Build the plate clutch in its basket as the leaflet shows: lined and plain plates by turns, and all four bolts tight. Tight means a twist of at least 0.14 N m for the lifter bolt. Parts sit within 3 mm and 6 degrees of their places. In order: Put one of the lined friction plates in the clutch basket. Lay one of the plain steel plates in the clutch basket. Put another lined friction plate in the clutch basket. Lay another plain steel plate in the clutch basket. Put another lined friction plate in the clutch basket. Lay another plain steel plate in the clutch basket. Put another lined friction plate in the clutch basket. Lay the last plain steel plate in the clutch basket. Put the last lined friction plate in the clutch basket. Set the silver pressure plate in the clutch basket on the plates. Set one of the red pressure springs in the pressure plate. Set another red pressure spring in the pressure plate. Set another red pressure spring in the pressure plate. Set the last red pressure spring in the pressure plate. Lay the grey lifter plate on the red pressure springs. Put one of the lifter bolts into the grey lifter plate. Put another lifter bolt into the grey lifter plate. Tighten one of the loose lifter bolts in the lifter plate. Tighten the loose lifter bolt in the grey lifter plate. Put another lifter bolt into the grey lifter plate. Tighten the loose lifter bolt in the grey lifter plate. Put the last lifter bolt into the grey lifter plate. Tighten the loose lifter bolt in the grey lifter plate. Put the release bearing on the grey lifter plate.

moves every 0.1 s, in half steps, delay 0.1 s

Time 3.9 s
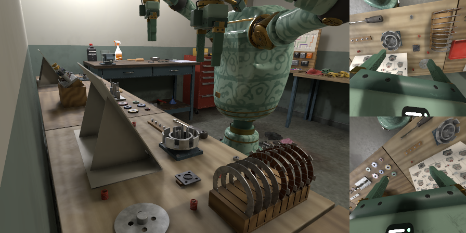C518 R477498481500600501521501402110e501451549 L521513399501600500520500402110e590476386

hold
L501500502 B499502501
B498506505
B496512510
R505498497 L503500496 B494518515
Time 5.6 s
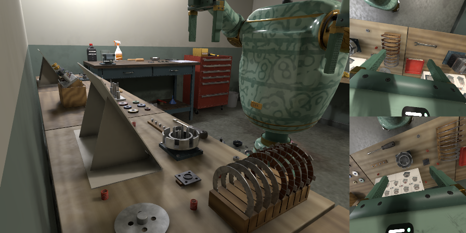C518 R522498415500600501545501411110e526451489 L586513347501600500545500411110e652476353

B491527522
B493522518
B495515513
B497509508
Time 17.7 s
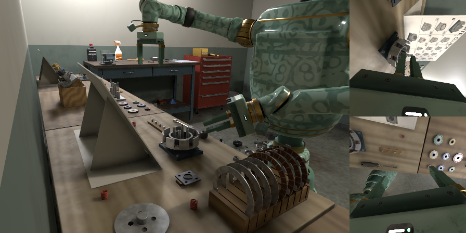C518 R475522493500600500421500562110e514469553 L525559407412545513454411496013e620515349

L533448421510474446500
L534454419510474446500
L535462417510474446500
L535472415510474446500
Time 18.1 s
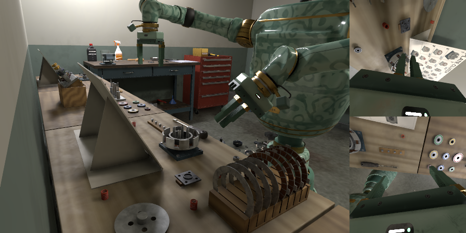C518 R475522493500600500421500562110e514469553 L532549390434575502426435481013e621491344

L538480414510474446500
L541490413510474446500
L541500411511474448500
L541510411511474448500
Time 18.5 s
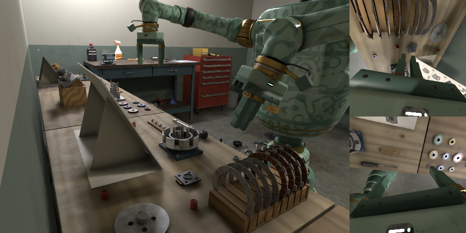C518 R475522493500600500421500562110e514469554 L539547371467594498413468463013e622477344

L542516409510474446500
L532512429507480457500e463488515
L516504466503490477500e474492511
L506498492
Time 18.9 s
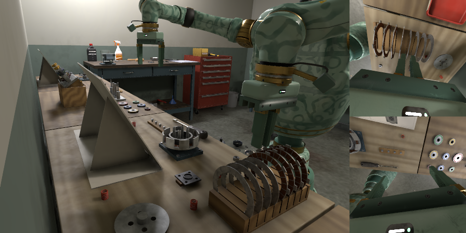C518 R474522493500600500421500562110e514469554 L546550355499600500414499449013e617474347

hold
hold
hold
hold
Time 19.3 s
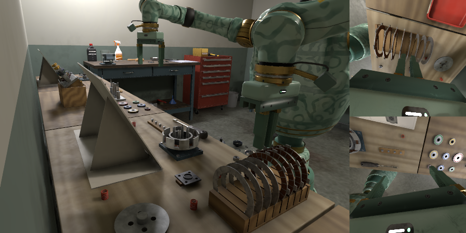C518 R475522493500600500421500562110e514469554 L546550355500600500414500448013e616474347

L500498500
hold
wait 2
L500512500
L500526500
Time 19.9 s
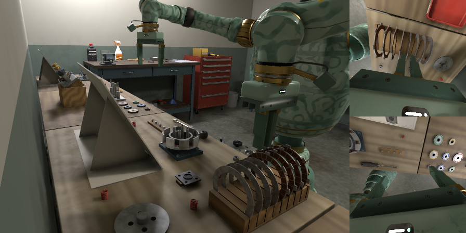C518 R475522493500600500421500562110e514469554 L546550354500600500414500448013e615474347

L500532500501498498500
L500532500
L500532500
L500530500
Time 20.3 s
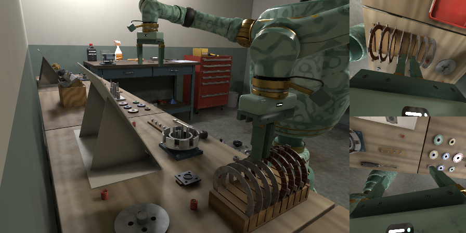C518 R474522493500600500421500562110e514469554 L546557354501600500415501447013e614477347

L500518500
hold
hold
hold
hold
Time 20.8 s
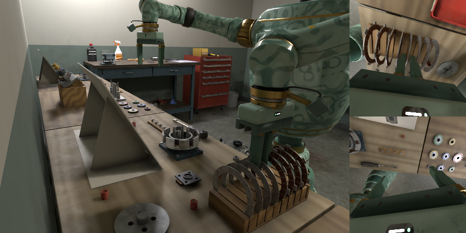C518 R475522493500600500421500562110e514469554 L546560354501600500415501447013e613480347

L502498501500500500487
hold
hold
hold
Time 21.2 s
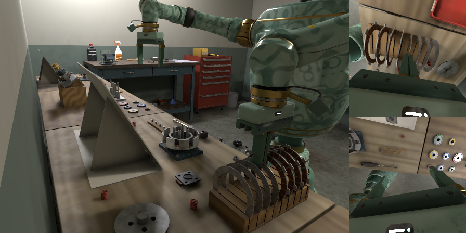C518 R475522493500600500421500562110e514469554 L546560354501600500415501447001e613480347

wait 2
L486466522
L470432546
L464416561498502504500
L464422565498504510500e482452518
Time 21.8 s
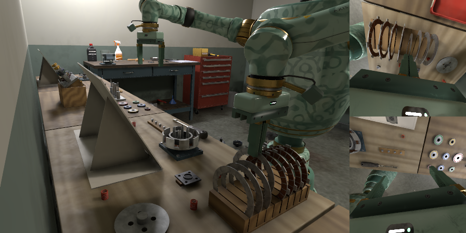C518 R475522493500600500421500562110e514469553 L543554359501600500415501447001e611476349

L466440572494510524500e501460509
L470460578491518537500e516478498
L474478578489522547500e526494489
L476488574489524552500
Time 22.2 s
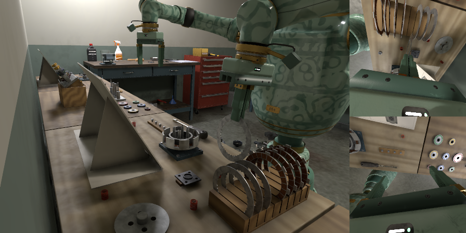C518 R474522493500600500421500562110e514469553 L536541374485599497412485454001e610468351

L476494572489524552500
L476500572487524551500
L474506572487524551500
L472514573489526552500
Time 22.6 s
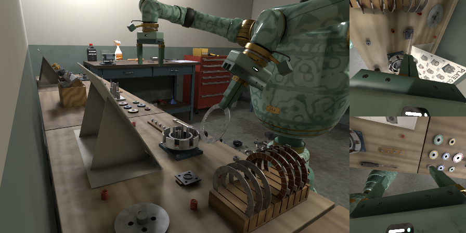C518 R475522493500600500421500562110e514469554 L531540389449586495418450471001e614471348

L470526572489526552500
L468536571488524554500
L466548570488524554500
L466556570489524552500
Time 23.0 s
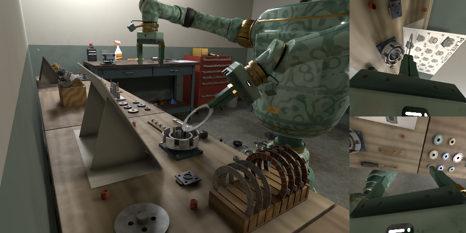C518 R475522493500600500421500562110e514469554 L525544404421562501439422489001e610488348

L465564568487522551500e487626536
L468562562489520547500e489610543
L482542542492514529500e494570530
L496520516497506512500
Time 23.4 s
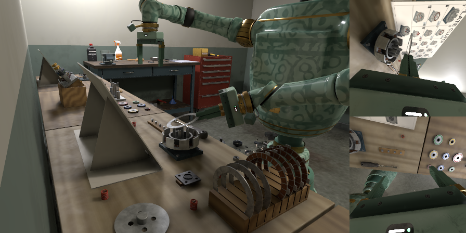C518 R475522493500600500421500562110e514469554 L518556419406530512470405502001e607513355

hold
hold
hold
hold
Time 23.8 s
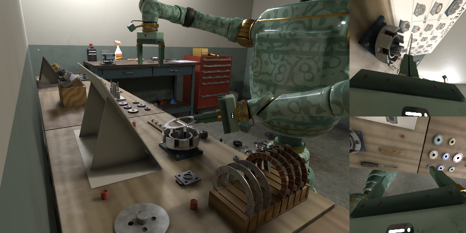C518 R475522493500600500421500562110e514469554 L517558421404526514475403503001e607517356

hold
L503516499
L503530499500502500500
L501530498
L498524499
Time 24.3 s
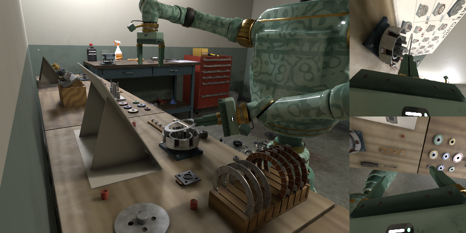C518 R475522493500600500421500562110e514469554 L518562420405526515474403504001e607518357

L498520499
L499516502
L500510500
hold
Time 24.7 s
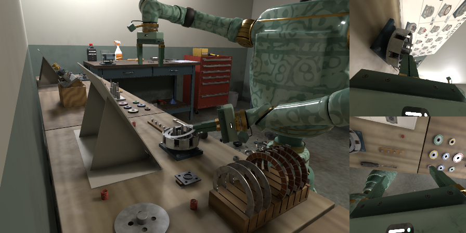C518 R475522493500600500421500562110e514469554 L517566420405526515474403504001e608521358

hold
hold
L502498501500500500512
hold
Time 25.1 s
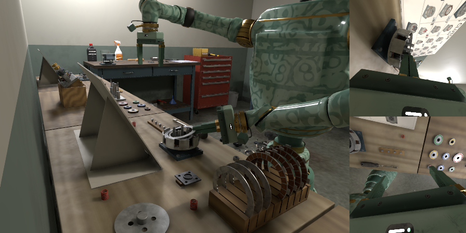C518 R475522493500600500421500562110e514469554 L517567420405526515474403504004e608522358

hold
hold
L510496498
L528490496501500498500e514490486
L543480481503494488500e522470472
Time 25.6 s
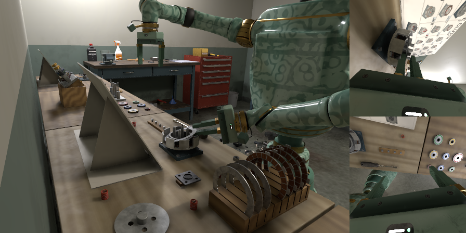C518 R474522493500600500421500562110e514469554 L518567420405526515474403504013e608521358

L551464456508486471500e528440460
L555454441510480456500e528414453
L555450436512478451500e524396458
L556452434511476448500
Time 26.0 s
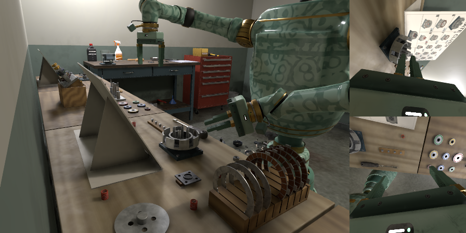C518 R475522493500600500421500562110e514469554 L527560412410542509457410497013e613510350

L558452433512476446500
L562456435512476446500
L563464433513476447500
L563474431513476447500
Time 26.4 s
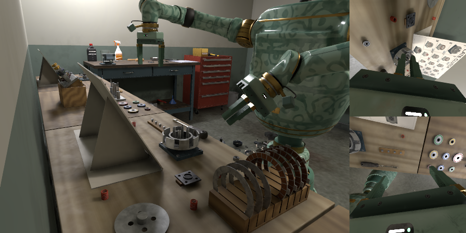C518 R475522493500600500421500562110e514469554 L539550398431572499429432482013e620488344

L566484430512474446500
L569494429512474446500
Re500500500 L571502428512476446500e525460502
L572510426513476447500e518472503
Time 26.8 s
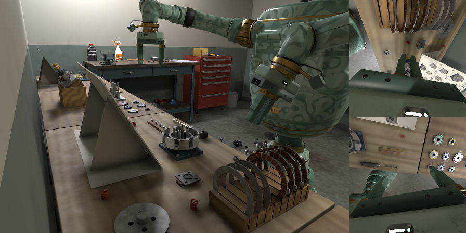C518 R475522493500600500421500562110e514469554 L552547383462593496414463464013e628475343

L572516426513476447500
L559514442509480458500
L529506471505490478500
hold
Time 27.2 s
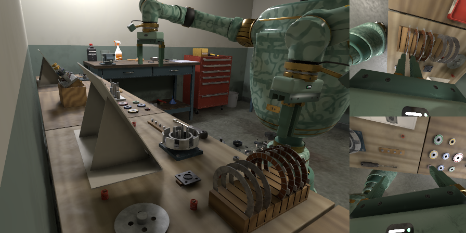C518 R475522493500600500421500562110e514469554 L566550368496600500414497449013e631471343

L502500501
hold
hold
hold
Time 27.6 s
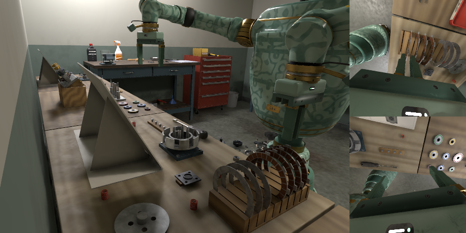C518 R475522493500600500421500562110e514469554 L567550367499600500414500448013e631471343

L500498500
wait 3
L500516500501500498500
L500532500
L500540500501498498500
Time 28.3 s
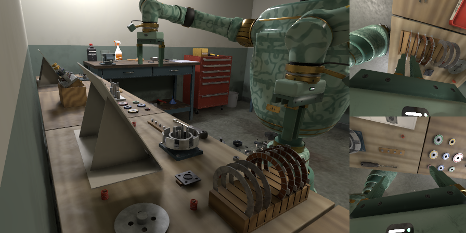C518 R475522493500600500421500562110e514469554 L566551367500600500414500448013e630471343

L500536500
L500522500
hold
hold
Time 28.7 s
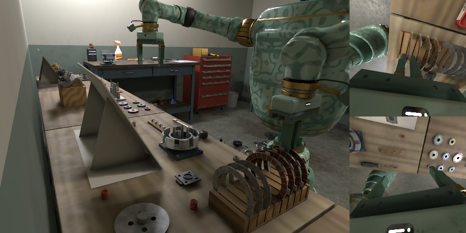C518 R475522493500600500421500562110e514469554 L566558367501600501415501448013e628475343

hold
hold
L502498501500500500487
hold
hold
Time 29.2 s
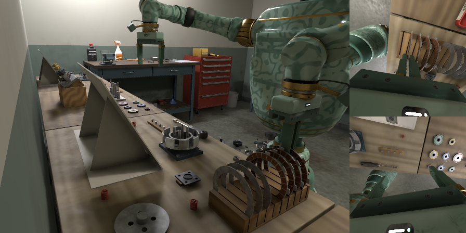C518 R475522493500600500421500562110e514469554 L566558367501600501415501448002e628475343

hold
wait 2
L481472531
L459444563
L450428579
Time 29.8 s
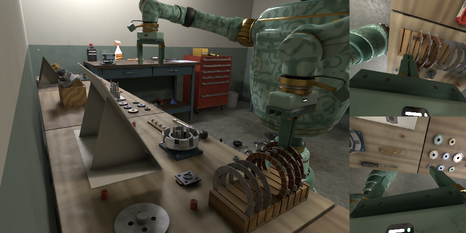C518 R475522493500600500421500562110e514469554 L564555371501600501415501447002e627474343

L450432579499502502500e438448535
L448440578498508514500e452454532
L445452575495514528500
L447468565493522543500
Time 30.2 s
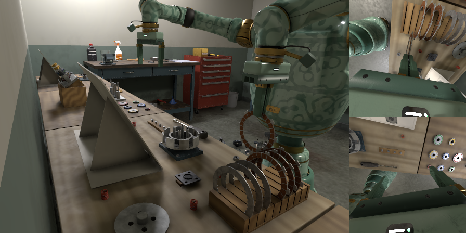C518 R474522493500600500421500562110e514469554 L553542388494600499413495451002e615464350

L452486554491526553500
L455496546490528556500
L454500544490528556500
L451506545490528556500
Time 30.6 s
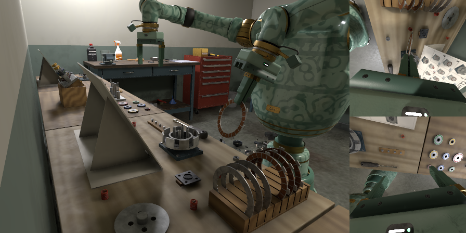C518 R475522493500600500421500562110e514469553 L543539399459591497414460468002e613464351

L452514543490528556500
L450524542490530556500
L446532540491530557500
L443544539491528559500
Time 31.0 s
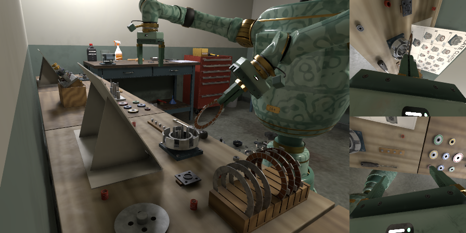C518 R475522493500600500421500562110e514469554 L533543409427569505431428488002e610478349

L443556539489528558500
L440566540489528558500
L443568537491526553500
L469548522492518534500
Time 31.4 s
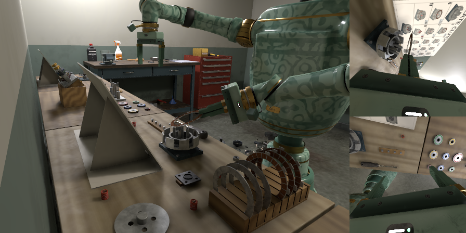C518 R475522493500600500421500562110e514469554 L520554418408535518465406503002e609505351

L492522508
hold
hold
hold
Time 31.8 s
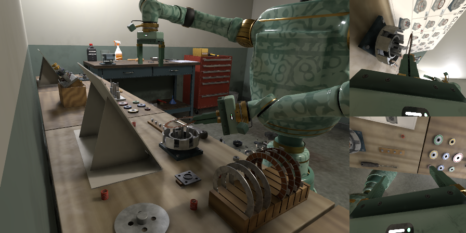C518 R475522493500600500421500562110e514469554 L517558420406526523475403506002e609515354

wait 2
L503514499502500501500e498506504
L503528499
L502532501502500501500
L502526501
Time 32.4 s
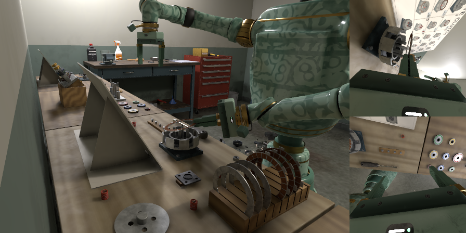C518 R475522493500600500421500562110e514469554 L517561419406526523475403505002e610517355

L500520500
L500518500
hold
hold
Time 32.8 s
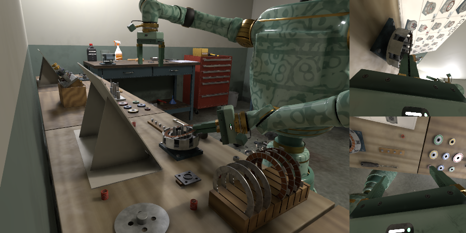C518 R475522493500600500421500562110e514469554 L517566420406525523475403505002e610520356

hold
L502500501500500500511
hold
hold
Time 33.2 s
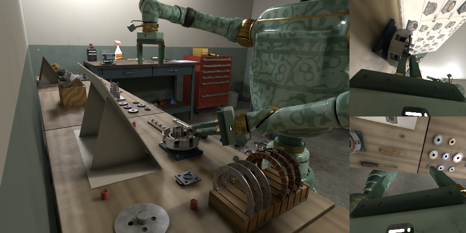C518 R475522493500600500421500562110e514469554 L517567420406525523475403505013e610521357

hold
L510498498
L529492493
L538478472503494488500
L535462441506484470500e517420459
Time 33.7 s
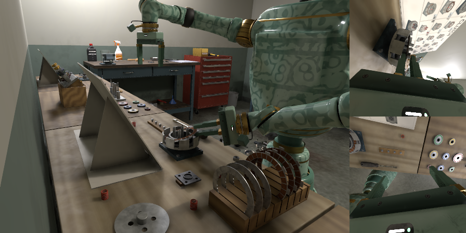C518 R474522493500600500421500562110e514469554 L519566419406525523475403505013e612520355

L526450422508476456500
L522448416509474447500
L524448417510474446500
L526448416510474446500e504346491
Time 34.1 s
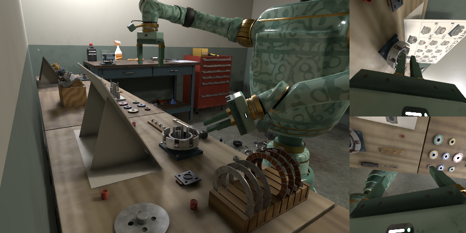C518 R475522493500600500421500562110e514469554 L525558404414550511449414495013e615500347

L527454414510474446500
L526460411509472447500e505382513
Re500500500 L529470410509472447500e511430509
L531480409510474446500e507454509
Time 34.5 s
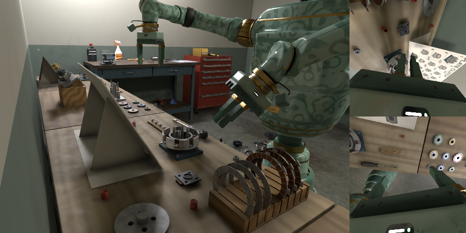C518 R475522493500600500421500562110e514469554 L530549386437578501424439479013e616473347

L532492407512474446500e495482507
R500498500 L532500407512474446500e487500505
L535508406512474446500
L535516406509474447500
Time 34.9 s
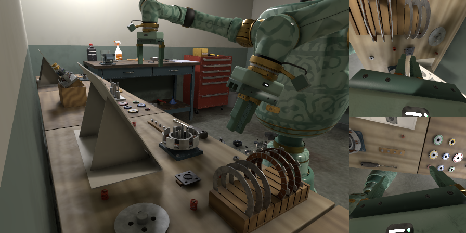C518 R474522493500600500421500562110e514469554 L536547366471596498412473461013e617468348

L526512426506480459500
L514506462503490477500
hold
hold
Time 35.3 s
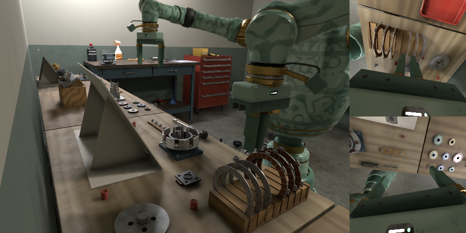C518 R474522493500600500421500562110e514469554 L541550351500600500414500448013e610471350

hold
hold
hold
hold
